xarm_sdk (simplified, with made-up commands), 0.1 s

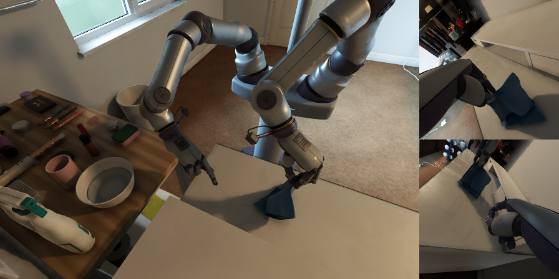R 640 -70 801, 4 14 -99, 25 96 14, 0, tips 36 86 104, 29 124 133, 6 28 83, -11 25 77. L 556 208 862, 2 9 -100, -17 -98 -10, 0, tips 17 -41 138, 23 -57 138, 6 -56 139, -12 -53 134. Camera 924 191 1358, -56 -40 -73, -54 84 -5
right.set_servo_cartesian([639.8, -69.8, 801.1, 171.7, 0.2, 165.1])
right.set_gripper_position(0)
right.move_thumb(36.3, 85.8, 103.8)
right.move_index(29.4, 124.1, 132.5)
right.move_middle(5.5, 27.9, 83.4)
right.move_ring(-10.6, 24.7, 77.3)
left.set_servo_cartesian([556.1, 208.3, 861.6, -174.5, -0.5, -9.8])
left.set_gripper_position(0)
left.move_thumb(17.0, -41.1, 137.5)
left.move_index(22.9, -57.1, 138.4)
left.move_middle(5.5, -55.8, 139.2)
left.move_ring(-11.9, -52.5, 133.9)

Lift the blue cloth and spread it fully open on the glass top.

right.set_servo_cartesian([639.8, -70.0, 801.1, 171.7, 0.2, 165.1])
right.move_thumb(36.4, 85.9, 104.3)
right.move_index(29.5, 124.0, 132.6)
right.move_middle(5.5, 27.9, 83.2)
right.move_ring(-10.5, 24.7, 77.1)
left.set_servo_cartesian([556.2, 199.4, 861.6, -175.2, -0.5, -18.3])
left.move_thumb(20.7, -74.2, 122.7)
left.move_index(20.9, -37.9, 129.5)
left.move_middle(5.5, -44.0, 132.7)
left.move_ring(-12.3, -52.4, 133.9)
